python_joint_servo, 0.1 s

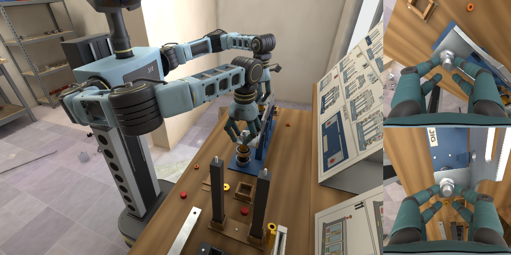R joints 102 17 -96 82 -78 89 -109, 495 -26 142, 0 0 -100, 99 -13 0, 22, tips 19 -19 131, 19 19 131, -19 17 131, -19 -18 131. L joints 101 58 -94 99 -84 95 -10, 486 281 143, 0 0 -100, 64 -77 0, 22, tips 19 19 131, 19 -19 131, -19 -18 131, -19 18 131. Torso joints 619. Base. Camera 616 -557 543, -42 73 -55, 89 44 -10
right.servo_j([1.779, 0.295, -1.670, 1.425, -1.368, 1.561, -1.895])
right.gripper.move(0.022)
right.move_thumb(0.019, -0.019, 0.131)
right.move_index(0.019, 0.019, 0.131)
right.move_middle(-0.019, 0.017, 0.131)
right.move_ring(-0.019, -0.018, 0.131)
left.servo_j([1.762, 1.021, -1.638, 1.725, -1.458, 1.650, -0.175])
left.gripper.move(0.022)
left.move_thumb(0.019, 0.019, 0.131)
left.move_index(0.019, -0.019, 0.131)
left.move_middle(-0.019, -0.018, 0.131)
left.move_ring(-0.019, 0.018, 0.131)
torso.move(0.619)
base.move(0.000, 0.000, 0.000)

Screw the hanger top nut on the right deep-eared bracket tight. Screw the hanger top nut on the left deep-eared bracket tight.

right.servo_j([1.795, 0.296, -1.688, 1.455, -1.351, 1.545, -1.453])
right.gripper.move(0.003)
right.move_thumb(0.019, -0.001, 0.123)
right.move_index(0.019, -0.010, 0.116)
right.move_middle(-0.019, -0.011, 0.116)
right.move_ring(-0.019, 0.010, 0.116)
left.servo_j([1.760, 1.048, -1.637, 1.741, -1.462, 1.652, -0.614])
left.gripper.move(0.003)
left.move_thumb(0.019, 0.000, 0.122)
left.move_index(0.019, 0.010, 0.116)
left.move_middle(-0.019, 0.010, 0.116)
left.move_ring(-0.019, -0.010, 0.116)
